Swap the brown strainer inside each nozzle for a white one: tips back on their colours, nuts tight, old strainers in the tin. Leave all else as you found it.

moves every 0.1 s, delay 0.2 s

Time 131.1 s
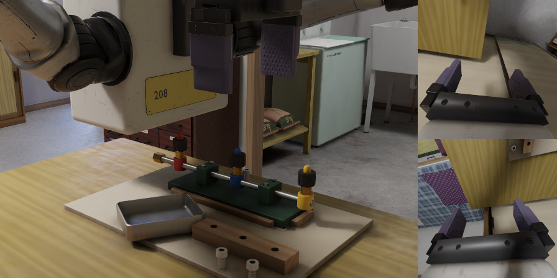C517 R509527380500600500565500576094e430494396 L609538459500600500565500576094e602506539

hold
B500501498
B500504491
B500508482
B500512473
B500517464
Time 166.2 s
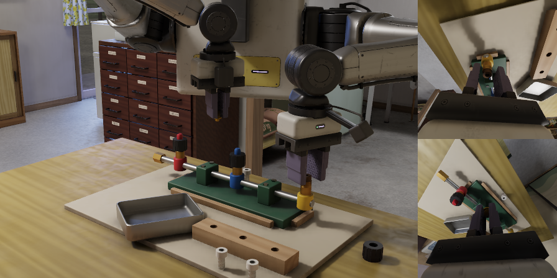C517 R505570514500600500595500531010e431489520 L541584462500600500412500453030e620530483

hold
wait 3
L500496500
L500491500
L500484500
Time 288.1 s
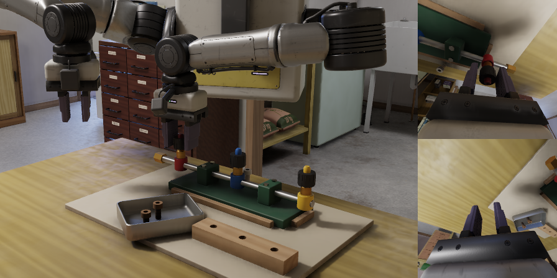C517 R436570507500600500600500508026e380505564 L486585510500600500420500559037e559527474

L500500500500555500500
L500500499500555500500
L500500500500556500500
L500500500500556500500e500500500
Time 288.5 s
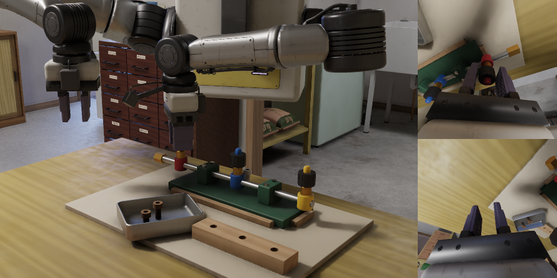C517 R436570507500600500600500508026e380504564 L486585510500600500489500599037e559528474

L500500500500556500500
L500500500500556500500
L500500500500556500500
L500500500500556500500
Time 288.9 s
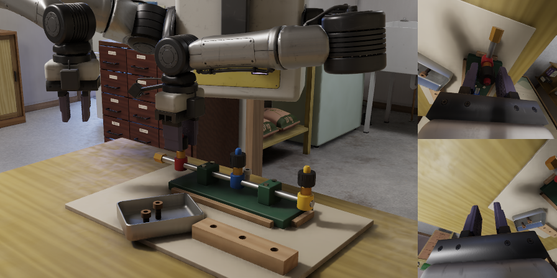C517 R436570507500600500600500508026e380504564 L486585510500600500566500575037e559529474

L500500500500556500500
L500500500500556500500e500499500
L500500500500555500500
L500500500500555500500
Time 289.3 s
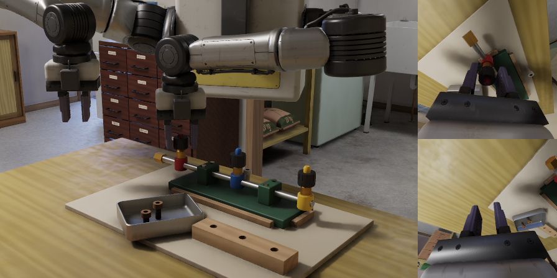C517 R436570507500600500600500508026e380504564 L486585510500600500600500501037e560530474

L500500500500556500500
L500500500500556500500
L500500500500556500500
L500500500500552500500
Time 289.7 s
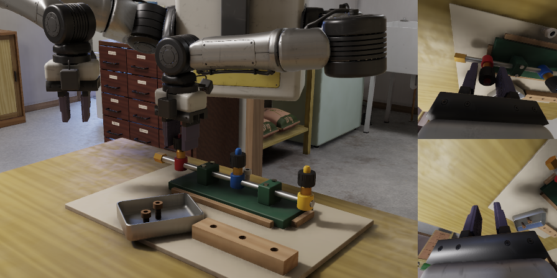C517 R436570507500600500600500508026e380504563 L486585510500600500568500427037e560530474

L500500500500533500500
hold
hold
L500500500500500500463
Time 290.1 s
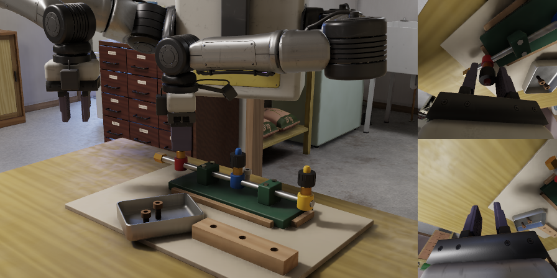C517 R436570507500600500600500508026e380504563 L486585510500600500506501400037e560531474

hold
hold
hold
hold
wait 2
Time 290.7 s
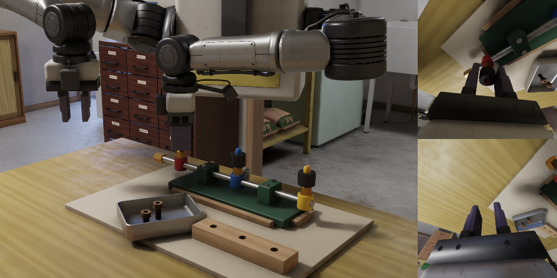C517 R436570507500600500600500508026e380504563 L486585510500600500504500400029e560531474

hold
L500500500500478500500e498497501
L500500500500456500500
L500500500500448500500
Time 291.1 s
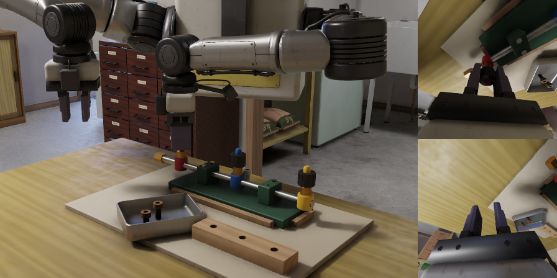C517 R436570507500600500600500508026e380504563 L486585510500600500508500400027e560531474

L500500500500448500500
L500500500500447500500
L500500500500447500500e498496501
L500500500500448500500
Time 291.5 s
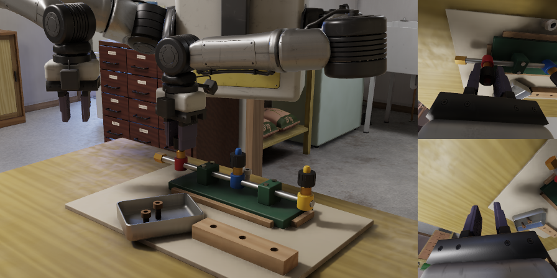C517 R436570507500600500600500508026e380504564 L486585510500600500575500434027e560530474

L500500500500448500500
L500500500500447500500
L500500500501447500500
L500500500501448500500
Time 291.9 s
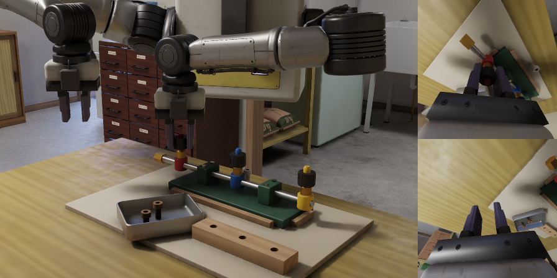C517 R436570507500600500600500508026e380505564 L486585510500600499600500506027e559529474

L501500500500447500500e500497500
L501500500500447500500
L501500500501448500500
L501500500501448500500e501498500
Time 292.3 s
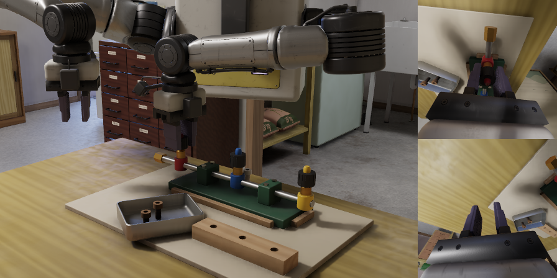C517 R436570507500600500600500508026e380504564 L486584510500600499566500575027e559529474

L501500500500447500500
L501500500500447501500
L501500500500447501500
L501500500500447501500
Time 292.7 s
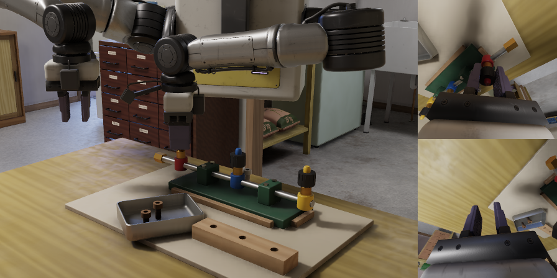C517 R436570507500600500600500508026e380504563 L486584510501600500494500600027e559527474

L501500501500447501500e502495500
L501500501500448500500
L501500501500448500500
L500500501500447501500
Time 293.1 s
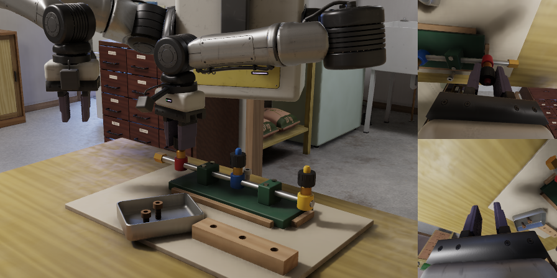C517 R436570507500600500600500508026e380504564 L486584510501600500425500566027e559527475

L500500501500447500500
L500500501500448500500
L500500501500451500500
L500498501500469500500
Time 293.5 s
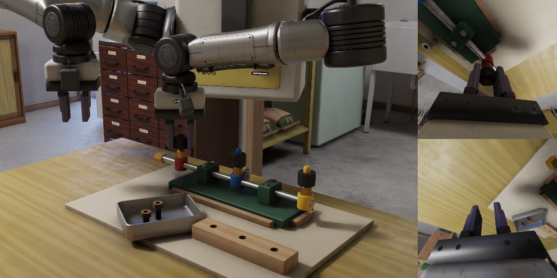C517 R436570507500600500600500508026e380504564 L486584510500600500400500494027e559526475

L500497500
L500498500500498500500
hold
hold
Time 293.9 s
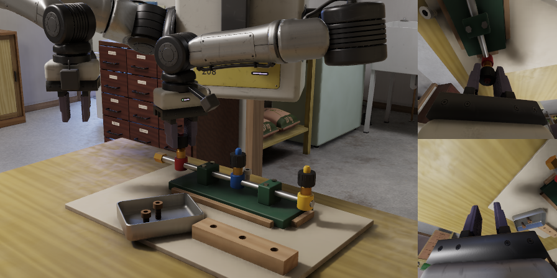C517 R436570507500600500600500508026e380505564 L486584510500600500409500458027e559525475

L500495500
R501500500 L500489500
R507500500 L500482500
R517500501500499500500 L501478498500501500500
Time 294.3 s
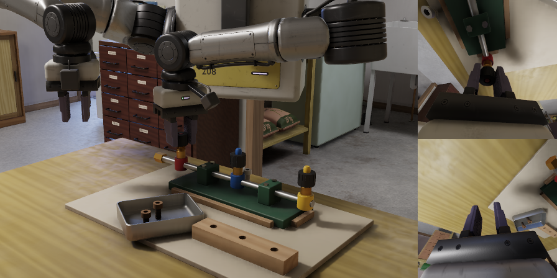C517 R436570507500600500600500508026e380505564 L486582510500600500410500457027e559525475

R532500502500497500500 L507476490500505500500
R544500503500496500500e521486469 L514478479500508500500
R552500503500496499500e529483463 L522486468500511500500
R555500503500496499500 L527495460500513500500
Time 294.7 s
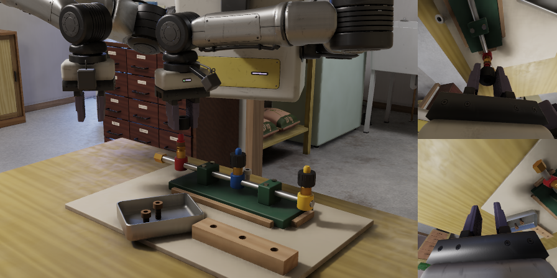C517 R446570508500600500599500511026e383503558 L488573507500600500408500462027e562520475

R556501504500496500500 L529502456500513500500
R555502504500496500500e540489461 L529505456500512500500e539505500
R551503503500496499500e541490465 L529506456499513500500
R546506503500496499500 L530506456499513500500
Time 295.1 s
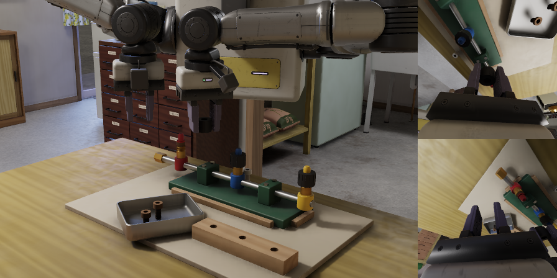C517 R469570509499600500599501517026e397496541 L500571490500600501402500479027e578520474

R530509502500497500500 L530506456500513500500
R514511501 L529506457500513500500
R504507500 L528506456499513500500
L529507456499513500500
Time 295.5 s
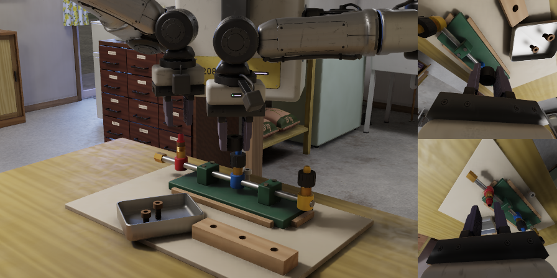C517 R486573510499600500598501522026e413494528 L513574471500600501400500499027e593523475

L529512458500513500500
L527519460500513500500
L522530466499513500500
L517539474499513500500
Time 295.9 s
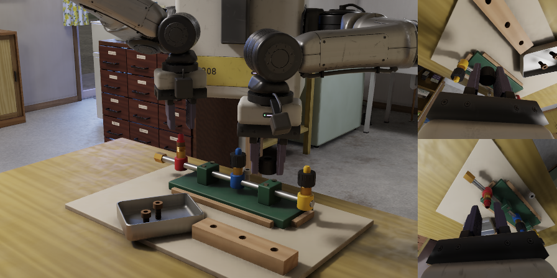C517 R486575510500600500598500522026e414495526 L525578452500600501402500518027e602527476

L510543484500513500500
L505542492500511500500
L502533498499507500500
L500523500e499506500
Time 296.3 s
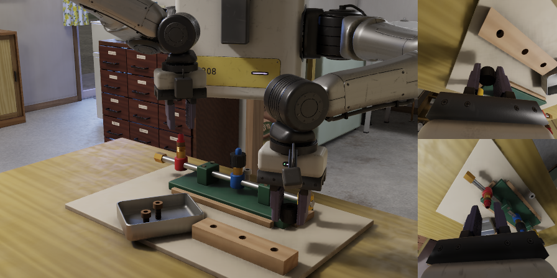C517 R486575510500600500598500522026e414495527 L531594442500600501407500536027e605536477

L499511500e497501499
Le499502500
L500500500
R500501500
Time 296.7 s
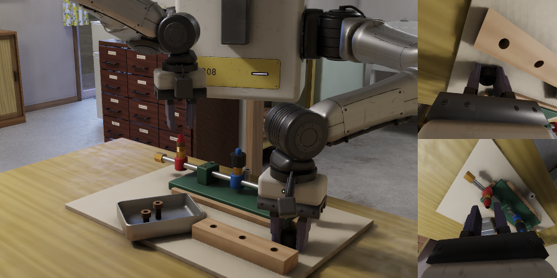C517 R486574510500600500598500522026e414495527 L531603442500600500408500540027e604540477

hold
hold
R500506500 L500500500500500500515
R500512501
R500515501
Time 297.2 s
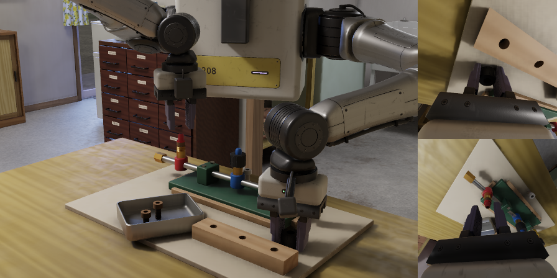C517 R486575510500600500598500522026e414495526 L532603442500600500408500540027e604540477

R500513500
R500508500
hold
R500500500
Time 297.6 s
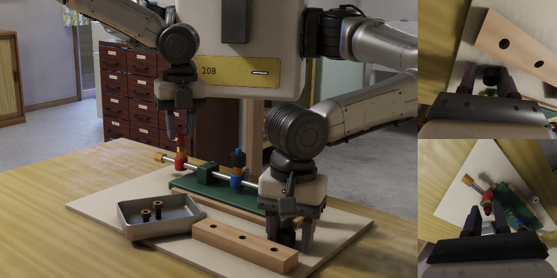C517 R486580510500600500598500522026e414498524 L532603442500600500408500540042e604540477

R500500500500500500483
hold
hold
hold
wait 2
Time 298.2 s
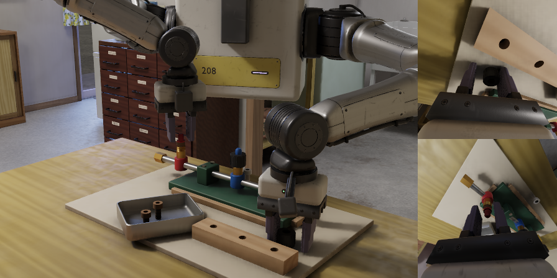C517 R486581510500600500598500522024e414499524 L532603442500600500408500540042e604540477

hold
hold
R500494500 L500501500
R498488500
R487485499e486491515 L500501500
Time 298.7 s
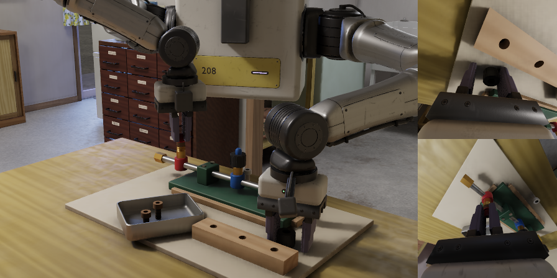C517 R486581510500600500598500522010e414499524 L532603442500600500408500540042e604540477

R473485499e475493524
R458487498e463498533 L499497500
R449489497e457504539 L499491500
R447491497e457506542 L500484500
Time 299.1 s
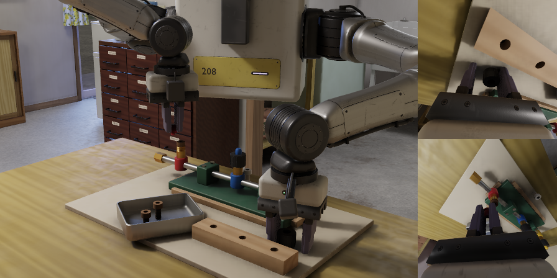C517 R481575510500600500598500522010e409496530 L532603442500600500408500540042e604541477

R446492498e462509543 L500476501500501500488
R446492497e466511543 L498462503500505500500
R446493497500500500500e470513542 L494453508500511499500
R448495497e475514539 L488453518500514500500
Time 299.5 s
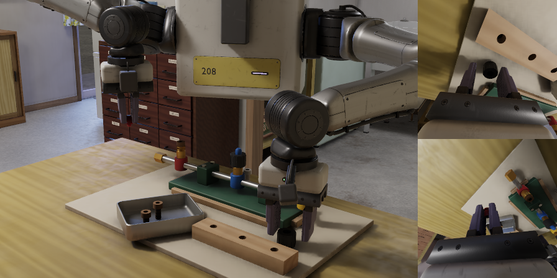C517 R458571509500600500598500522010e391498548 L531597442500600500409500541042e605537477

R452498497e480514533 L481462529501514500500
R465502498 L475475538501514500500
R479504499 L471487543500514500500
R491504499e496509504 L470496545500514500500
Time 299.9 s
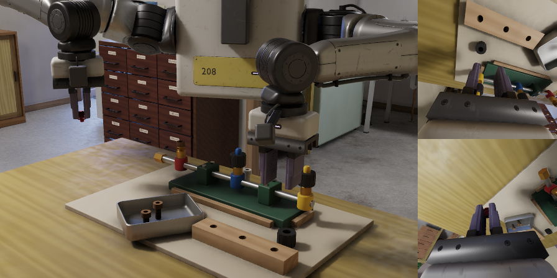C517 R436569508501600500598499522010e380505565 L527578449500600500417500556030e604528477

R497502500 L469498546500514500500
L469499546501514500500e472494495
L469500546501514500500
L470500546500514500500
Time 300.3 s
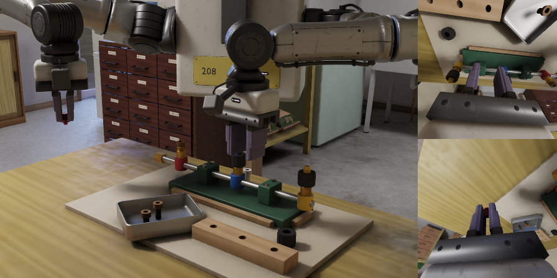C517 R430570508500600500598500522010e377508568 L514574469500600499431500573030e596526475

L470500546500514500500
L469500546501514500500
L469501546501514500500
L471503543500513500500
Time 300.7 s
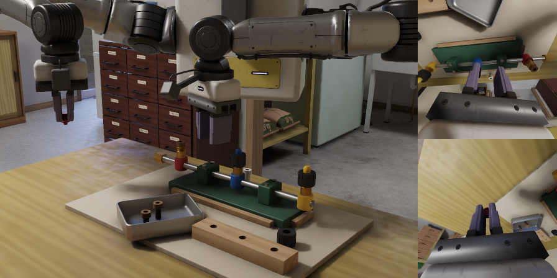C517 R430570508500600500598500522010e377508568 L501574489500600499448501586030e581524473

L475505538500512500500
L484509525500508500500
L493511511500504500500
L498508503
